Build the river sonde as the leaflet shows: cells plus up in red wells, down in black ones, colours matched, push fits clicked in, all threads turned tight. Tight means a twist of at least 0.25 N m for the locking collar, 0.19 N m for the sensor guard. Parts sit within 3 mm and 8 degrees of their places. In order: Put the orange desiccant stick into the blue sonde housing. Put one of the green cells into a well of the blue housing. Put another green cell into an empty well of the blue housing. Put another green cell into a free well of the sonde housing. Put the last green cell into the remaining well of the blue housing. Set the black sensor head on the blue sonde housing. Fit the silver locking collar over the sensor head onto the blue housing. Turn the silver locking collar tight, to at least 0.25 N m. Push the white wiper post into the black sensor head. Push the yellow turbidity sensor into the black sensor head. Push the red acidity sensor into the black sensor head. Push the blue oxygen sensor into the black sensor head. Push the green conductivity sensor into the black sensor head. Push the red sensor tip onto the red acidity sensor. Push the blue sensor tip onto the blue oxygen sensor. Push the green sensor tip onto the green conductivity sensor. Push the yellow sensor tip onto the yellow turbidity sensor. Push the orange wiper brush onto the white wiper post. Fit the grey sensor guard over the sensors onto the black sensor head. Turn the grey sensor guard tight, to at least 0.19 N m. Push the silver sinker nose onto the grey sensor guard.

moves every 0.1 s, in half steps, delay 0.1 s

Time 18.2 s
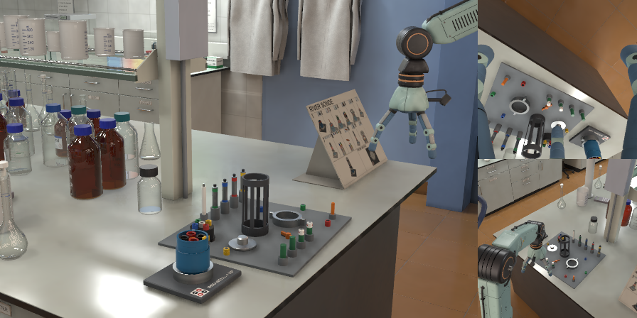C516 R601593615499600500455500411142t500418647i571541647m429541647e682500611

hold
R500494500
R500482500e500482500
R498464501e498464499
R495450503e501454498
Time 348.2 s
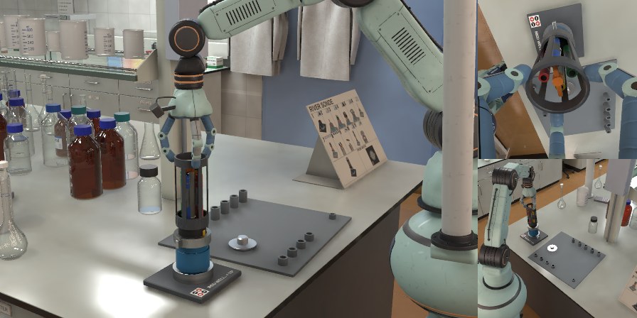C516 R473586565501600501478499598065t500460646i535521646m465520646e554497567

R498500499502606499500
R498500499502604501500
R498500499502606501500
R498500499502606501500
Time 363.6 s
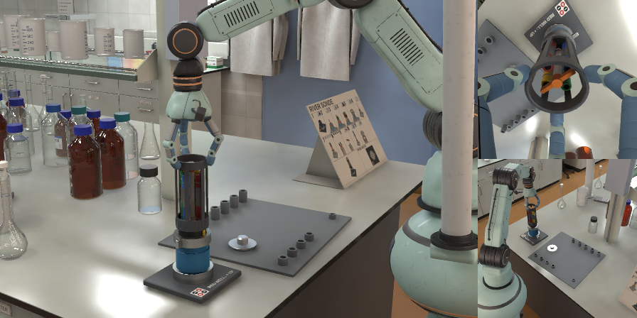C516 R473587565502600501404501528064t500459646i534521646m466519646e553497567

R499500498501608502500
R499500498504610501500
R499500498504608501500
R499500498502610501500i482487494m522489492
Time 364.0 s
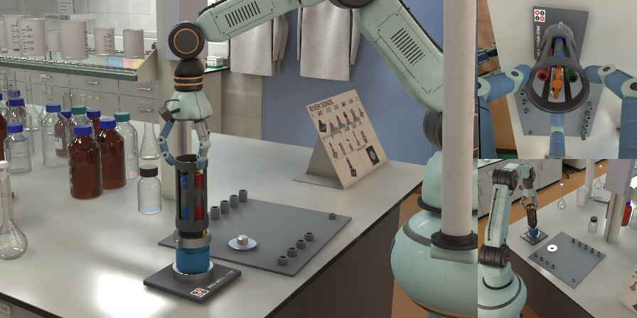C516 R473587565501600500455500589064t500460646i534521646m465520647e554497567

R498500499502610501500
R498500499504610501500
R499500498504602501500
R496500499502564501500
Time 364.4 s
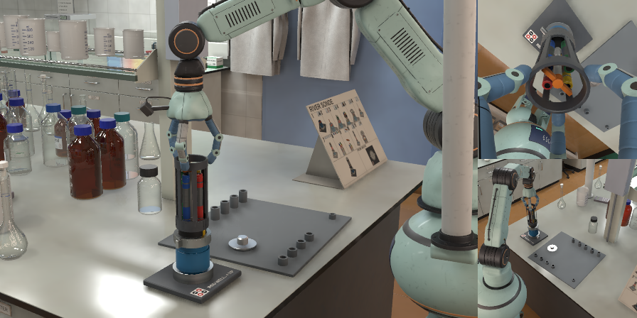C516 R473587565501600501534499594064t500461646i535520646m467521647e554497567

R496500501500524500500t500514497i478490494m518485493
Ri476492494m517483493
hold
Ri475494494m516482493
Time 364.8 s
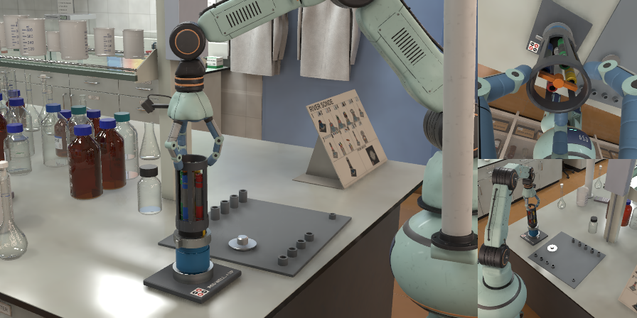C516 R473588564500600500559499581064t500461646i537518646m469524646e554497567

R496498501502508499500
R496498501502512499500
R496500501500510500500i474495494m515480493
hold
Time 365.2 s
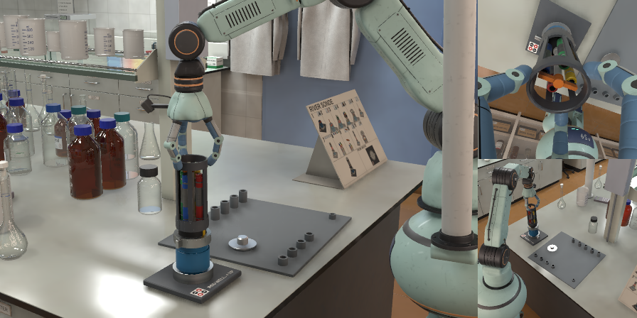C516 R473588564501600501562498579064t500461646i537518646m469524646e554497567

R498498501i474497494m513479494
Ri474498493m513478493
Rt500511498i481495496m513487495
Rt500504499i493499499m504494499
Rt500499500i501500500m499501500
Rt500497500i502502500m497501500
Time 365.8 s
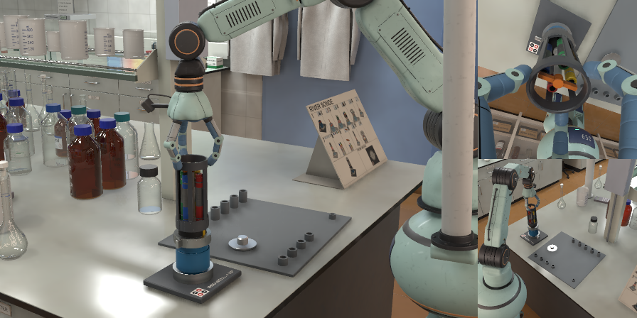C516 R473587564501600501562499578066t500460646i538518646m468525647e554497567

Rt500495500i504503500m496502500
Rt500493500i505506500m492500500
Ri502504500m492499500
Rt500497500m495498500
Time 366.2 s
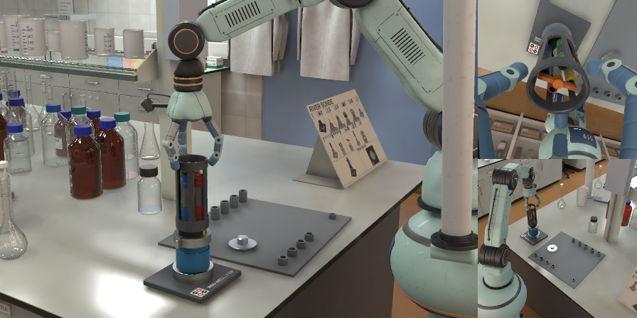C516 R472587565501600501563499577077t500454646i542522646m462526647e554497567

R500498500m498498500
R500484500i500501500
R502468501
R508454510
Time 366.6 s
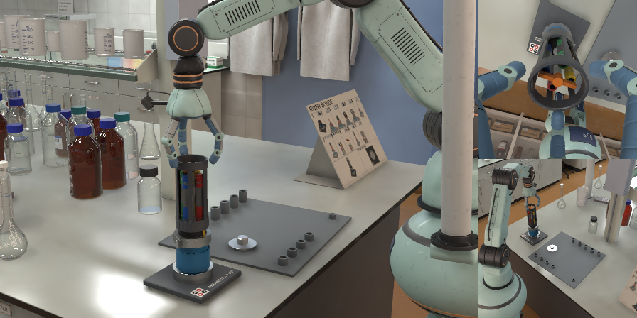C516 R472585565501600501563499577080t500452646i542523646m459524647e554497567

R516450527t500506500i495497500m505497500
R531464554500502500500t500512500i490494500m510494500
R548482577t500512500i490494500m510494500
R556500587t500512500i490494500m510494500
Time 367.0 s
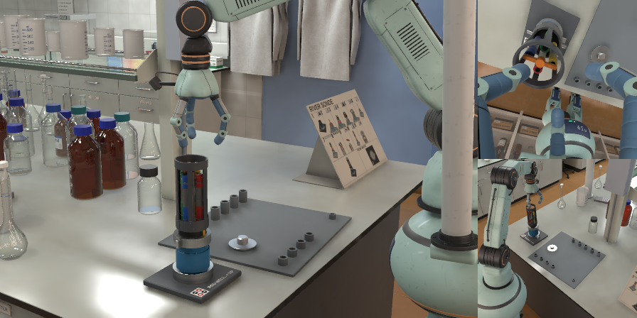C516 R478577573500600501564499577065t500460646i536520646m465521647e560493569

R555514589498502499500i493496500
R553530588t500504499i494497499m506496498
R552544584t500503500i497499500m504497500
R545558572t500501500i498499500m503498500
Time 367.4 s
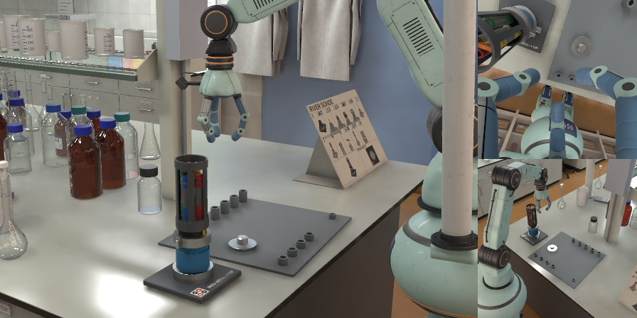C516 R489581592500600500565500576046t500469646i527515646m473516646e568488576

R540572562t500507498i491495497m509495497
R531582549t500501500i498499500m502499500
R523588537501502502500t500507498i492495497m508495497
R516590527t500500501i500500501m501500501
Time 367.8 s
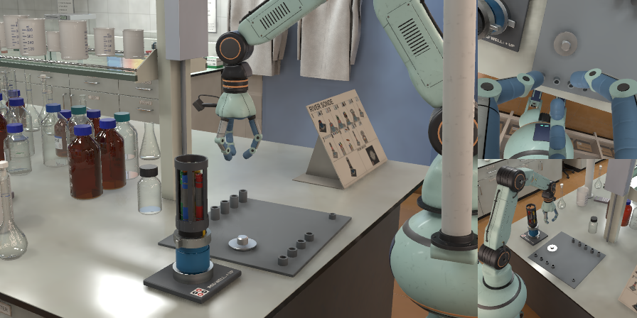C516 R497597605500600500565500576035t500473645i522513645m479512645e568489582

R512590518t500505499i493496498m507496498
R509592513t500496502i504503502m495503502
R506590508m494503502
R503592505500500500500i506503502
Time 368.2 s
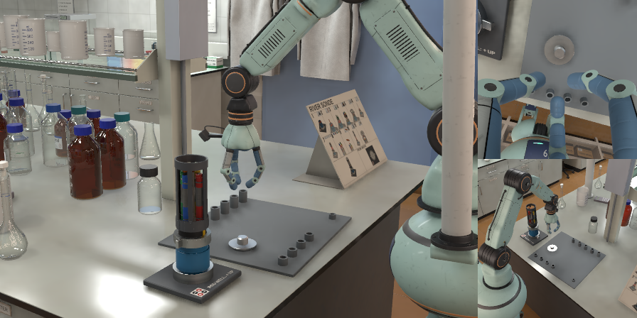C516 R499617609500600500565500576031t500475646i520512645m481511645e561495586

R502588501
R502586501
R502582501
R500564500
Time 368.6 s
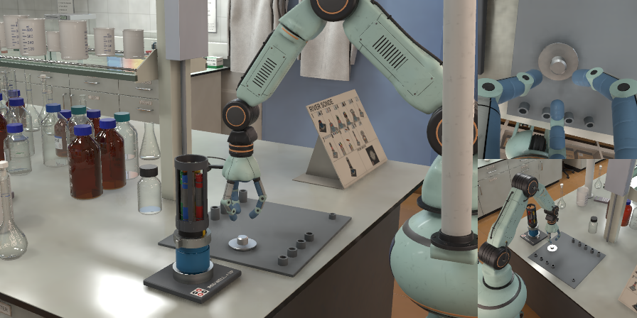C516 R500637609500600500565500576040t500472647i524514646m476514647e551505590

R500540500
R501520498
hold
hold
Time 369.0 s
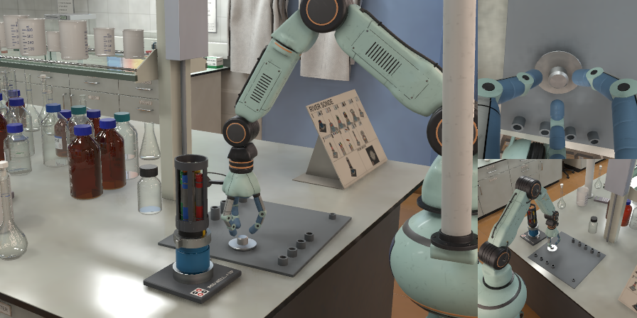C516 R499644609500600500565500576040t500472647i524514646m476514647e546511592

hold
R502506501
R504512501
R504514501
R504512501
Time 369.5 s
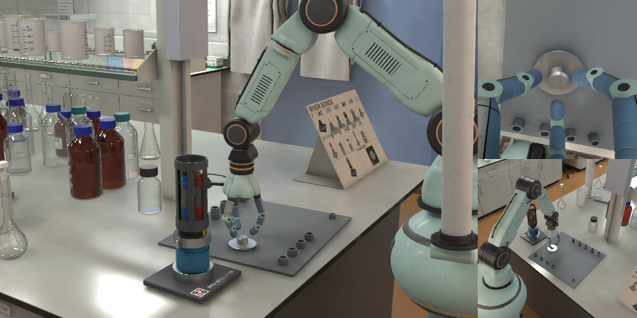C516 R500646609500600500565500576040t500472647i524514646m476514647e545511593

R502514501
R502518501
R500518500
R500516500
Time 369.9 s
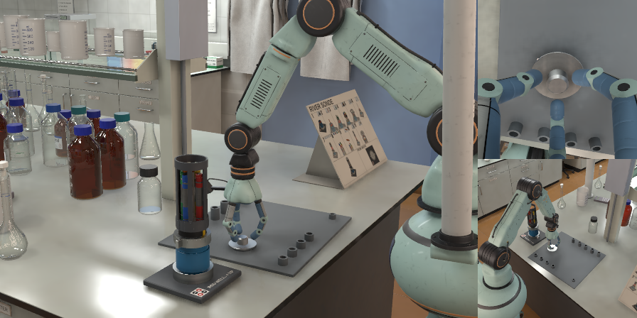C516 R500649609500600500565500576040t500472647i524514646m476514647e544513593

hold
R500502500
Rt500505500i496498500m505498500
hold
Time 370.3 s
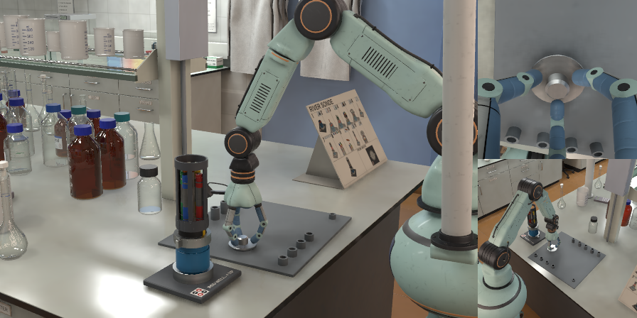C516 R500651609500600500565500576040t500472647i524514646m476514647e543515594

Rt500505500i496498500m505497500
Rt500505500i496498500m504497500
Rt500505500i496498500m504497500
Rt500505500i496498500m505497500
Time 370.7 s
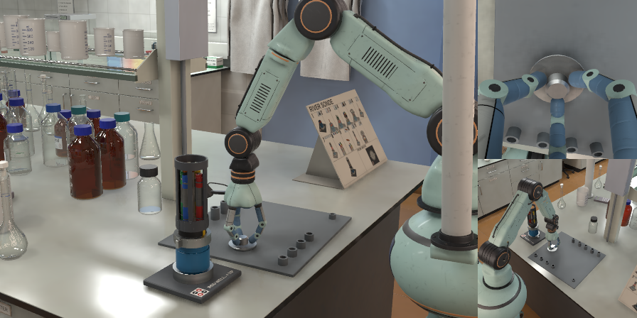C516 R500651609500600500565500576028t500478647i520511646m481511647e543515594

Rt500500499i496498500m501500500
Rt500508496i491495496m510494495
Rt500516492i481489489m520489488
Rt500520491i478487486m523487485
R500496500t500519491
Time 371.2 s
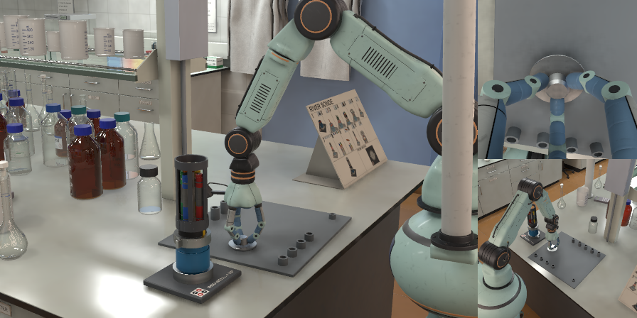C516 R500651609500600500565500576022t500481646i517510646m484509646e543515594

R500482500
R500464500
R498440499m521487486
R500418500t500520490i477485484m524485484
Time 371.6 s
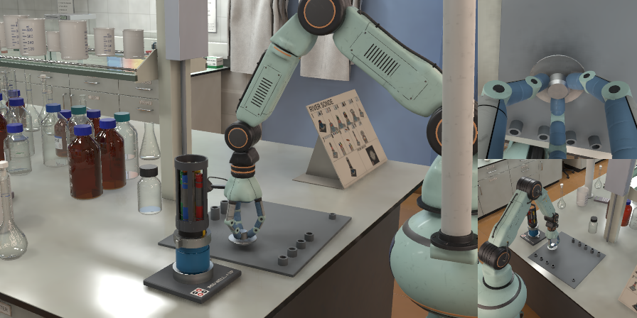C516 R501646609500600500565500576022t500482646i517510646m484510646e545512593

R498404499t500521489i475485483m525485483
R497402497
R496400493
R493402488
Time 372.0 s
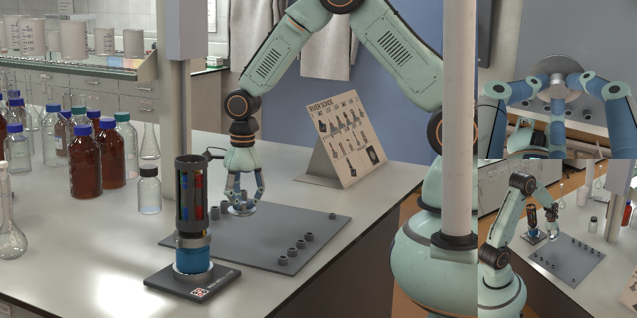C516 R500625609499600500565500576021t500482646i516510646m484509646e554501589

R488402482
R485402479
R480402472
R476406465
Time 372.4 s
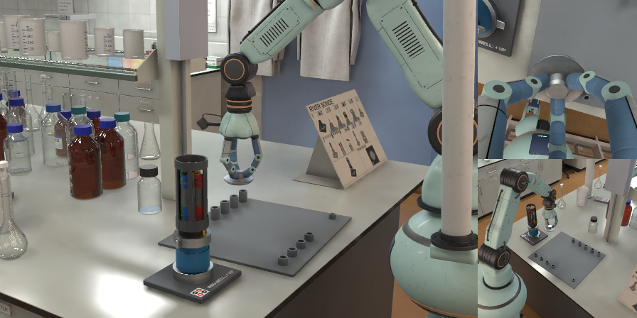C516 R498604604499600500565500576021t500482646i516510646m484509646e564492584

R470412455
R466416448
R460424440
R456430433
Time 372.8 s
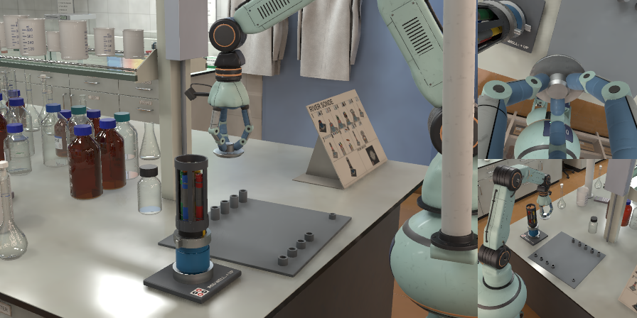C516 R491585594500600500565500576021t500482646i516510646m484509646e569488578

R451438425
R448448422
R448462422t500520489i476484483m524484483
R450476423
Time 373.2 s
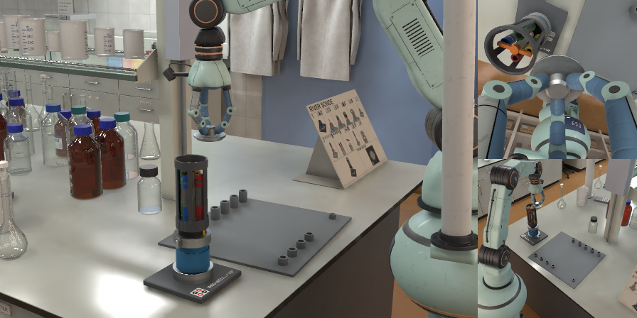C516 R481572578500600500565500576021t500482646i516510646m484509646e566489573

R460506438
R470534455
R484540475
R494534490
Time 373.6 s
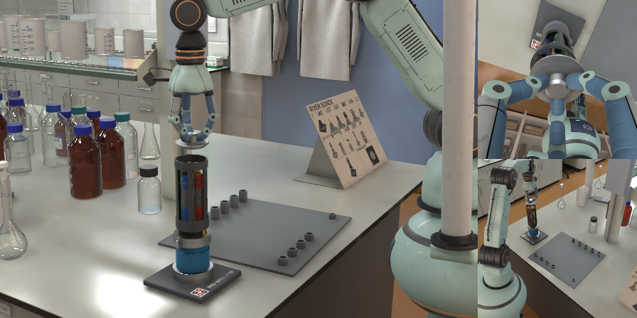C516 R473575565500600500565500576021t500481646i516510646m484509646e558494568

R501518498
hold
hold
hold
R501500502499500502500
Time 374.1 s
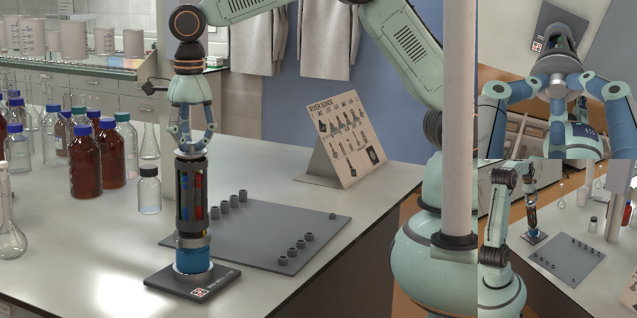C516 R473579565500600500565500576021t500481646i516510646m484509646e556495567

R503504503499500504500
R502508501
R500512500
R500516500
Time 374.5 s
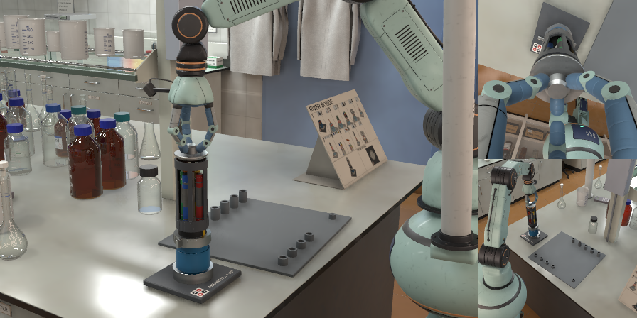C516 R473580565498600499565502576021t500481646i516510646m484509646e557494568

R500516500
R500514500
R500520500
R500526500
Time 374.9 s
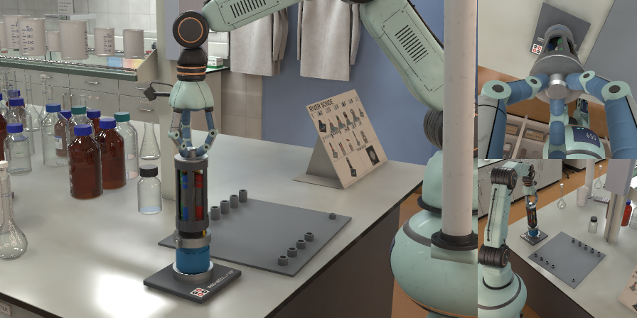C516 R473582565497600499565502576021t500481646i516510645m484509645e557495568

R500530500t500521489i476486485m525486484
hold
hold
R498522501
R499514502
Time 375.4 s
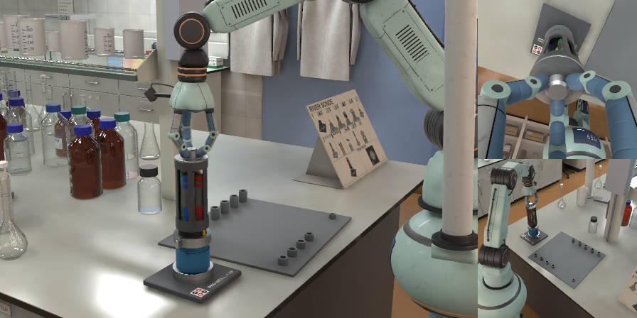C516 R473583565497600499565503576021t500482645i516510645m485509645e557495568

R499506502
R499500502
R499494502
R499488502
